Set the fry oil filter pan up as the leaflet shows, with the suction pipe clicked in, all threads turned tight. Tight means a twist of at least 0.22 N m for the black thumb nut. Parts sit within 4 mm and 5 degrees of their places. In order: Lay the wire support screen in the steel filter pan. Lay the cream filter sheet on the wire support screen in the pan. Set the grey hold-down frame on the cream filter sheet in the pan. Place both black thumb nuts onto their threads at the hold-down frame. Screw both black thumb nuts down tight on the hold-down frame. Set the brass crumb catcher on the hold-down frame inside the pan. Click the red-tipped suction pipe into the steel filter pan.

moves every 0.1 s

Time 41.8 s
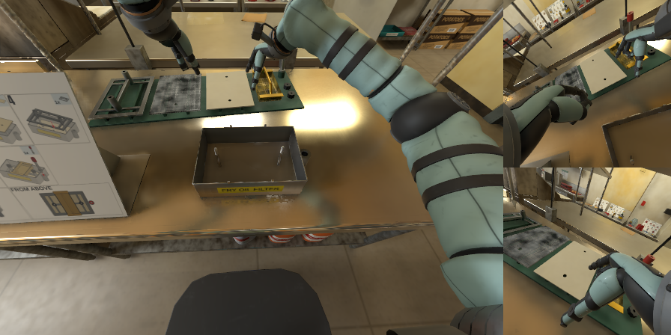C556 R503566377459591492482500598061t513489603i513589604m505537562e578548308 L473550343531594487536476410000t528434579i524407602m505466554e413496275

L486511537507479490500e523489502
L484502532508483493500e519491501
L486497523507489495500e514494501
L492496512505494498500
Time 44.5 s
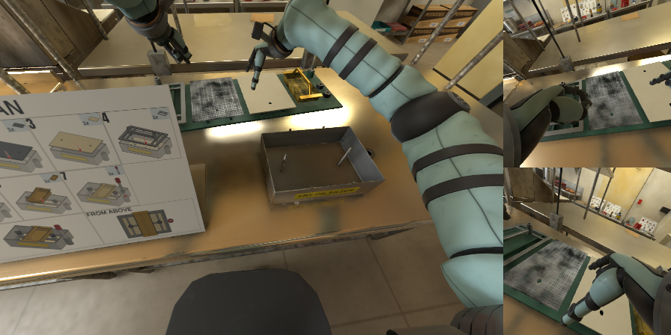C556 R503566377459591492482500598061t513489603i513589604m505537562e581547308 L467552359544590507556479420000t528434579i524407602m505466554e425490274

L504498498 B505536491
B504524494
B502512497
hold
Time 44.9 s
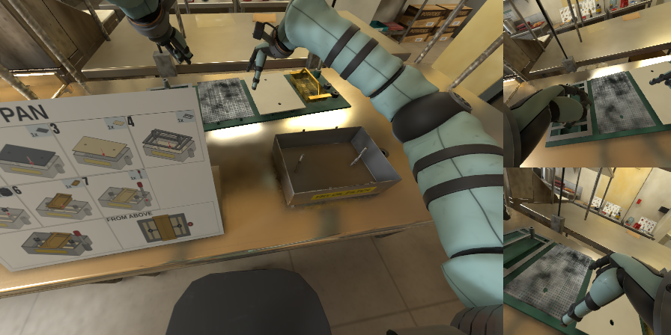C556 R503566376459591492482500598061t513489603i513589604m505537562e580547308 L467552359544590507556479420000t528434579i524407602m505466554e424490274

hold
hold
hold
hold
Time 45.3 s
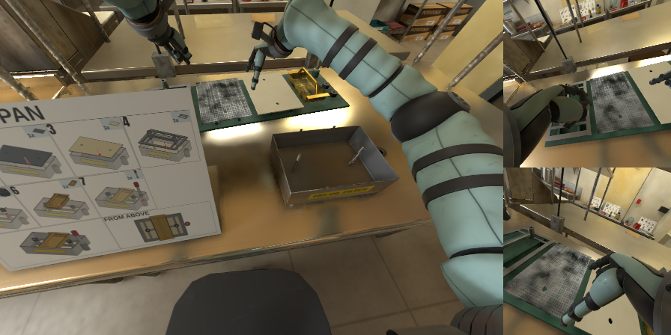C556 R502566377459591492482500598061t513489603i513589604m505537562e578547308 L466552359544590507557479420000t528434579i524407602m505466554e421490274

hold
hold
hold
R498503501t500504501i500497501 L499506500499499500500e498509508
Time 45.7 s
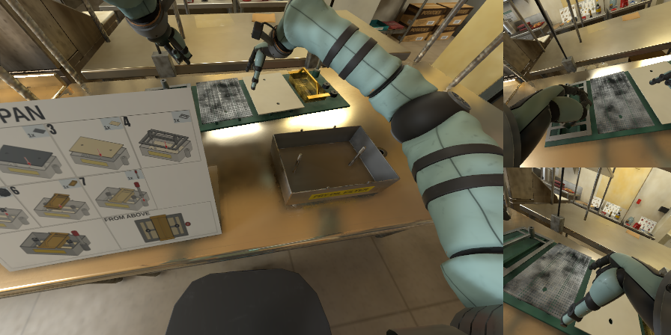C556 R502566377458591492482500598061t513490603i513589604m505537562e578547308 L466552359544590507557479420000t528434579i524407602m505466554e421490274

R493509505500499500500t500509501i500491501 L497515503497497499500e495516514
R488516510500497500500t500511501i500489501 L494527508495495498500e495524520
R484522514500496500500t500513500i500487500 L492538511493493497500e499528523
R482527515501496500500t500504500i500499500 L492544511493492497500
